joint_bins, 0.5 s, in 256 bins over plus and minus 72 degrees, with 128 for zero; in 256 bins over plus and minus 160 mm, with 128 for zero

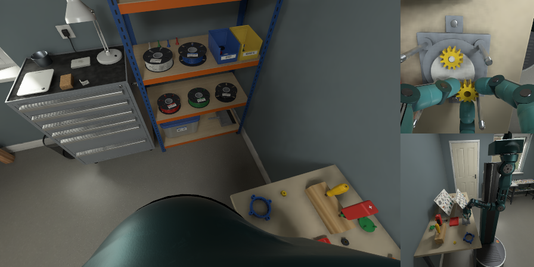R joints 102 -7 111 -10 -65 -165, -7 -313 64, 0 0 -100, 44 90 0, 21, tips 0 -18 152, 16 9 151, -16 9 151. Torso joints 822. Base. Camera 99 -17 856, 55 -13 -82, -23 -97 0

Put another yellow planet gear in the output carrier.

128 128 126 128 130 128 10 128 128 128 128 128 128 127 127 129 128 128 128 128
